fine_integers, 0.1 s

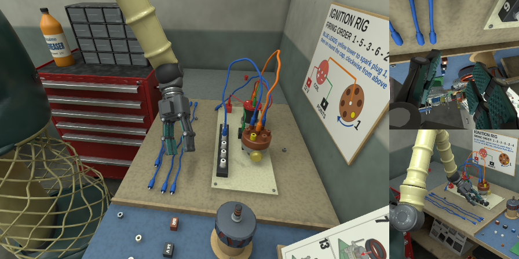R 612 -447 123, -12 -72 -68, 76 -51 41, 48. Base. Camera 507 -868 520, 27 74 -61, 94 -35 -1
61191,-44733,12261,21956,9537,-5596,4777,0,0,0

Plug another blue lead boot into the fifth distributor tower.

60469,-45317,12227,21292,10164,-7448,4777,-2,2,0
